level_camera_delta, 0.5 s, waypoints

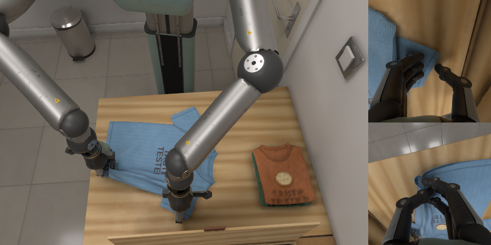R -292 861 283, -1 100 0, 7 0 100, 0, tips 0 1 140, 23 -7 141, 0 16 149, -23 -5 141. L -29 902 139, -1 97 -23, -8 -23 -97, 21, tips 0 19 145, 23 -19 147, 0 -19 147, -23 -19 147. Base. Camera 925, -2 88 47, 100 2 0

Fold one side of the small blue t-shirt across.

R500500499501500499500t500512491i500500500m500476490r500499500 L504504470500500500501t500500501i500501500m500500501r500499501 B500500500
